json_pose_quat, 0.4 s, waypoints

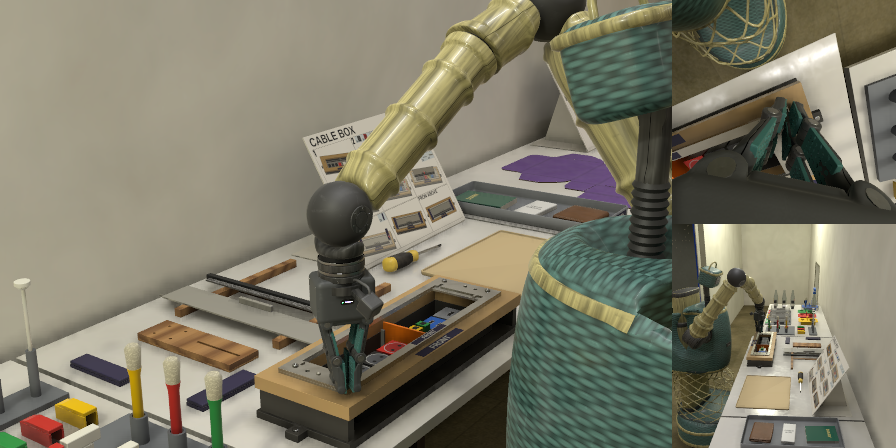R 353 232 94, -2 0 -100, 39 92 -1, 7. Base. Camera -620 964 698, 77 -57 -30, -60 -80 -2
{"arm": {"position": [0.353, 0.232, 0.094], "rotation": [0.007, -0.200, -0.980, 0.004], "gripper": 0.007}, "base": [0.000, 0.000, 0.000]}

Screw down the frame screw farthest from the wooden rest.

{"arm": {"position": [0.355, 0.233, 0.095], "rotation": [0.004, -0.274, -0.962, 0.004], "gripper": 0.000}, "base": [0.000, 0.000, -0.001]}
